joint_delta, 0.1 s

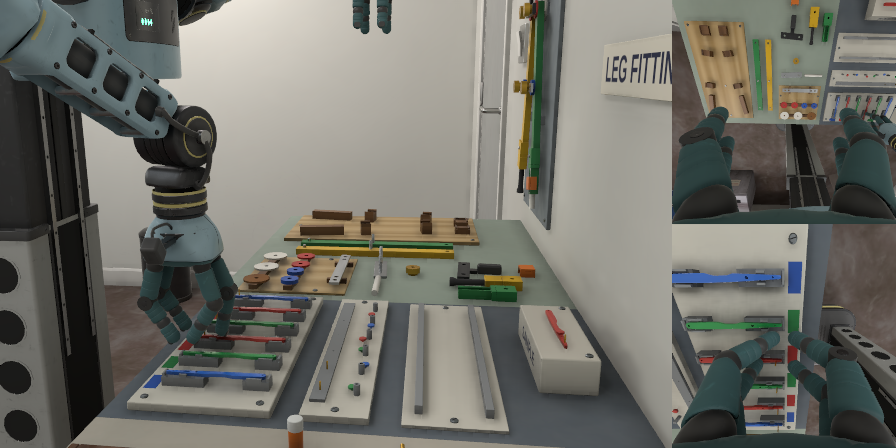R joints 67 81 -118 134 47 -58 -114, 251 -284 34, 0 0 -100, -100 1 0, 8, tips 19 -12 131, 19 12 131, -19 12 131, -19 -33 137. L joints 115 38 -92 102 -68 99 -25, 436 125 399, 0 0 -100, 0 -100 0, 112, tips 19 66 131, 19 -66 131, -19 -66 131, -19 66 131. Torso joints 790. Base. Camera 515 -957 316, -13 97 -23, 99 13 -1

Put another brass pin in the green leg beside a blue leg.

R506506505512507485499500t500500500i500500500m500500500r500518496 L501502501505501500503500 B500500500
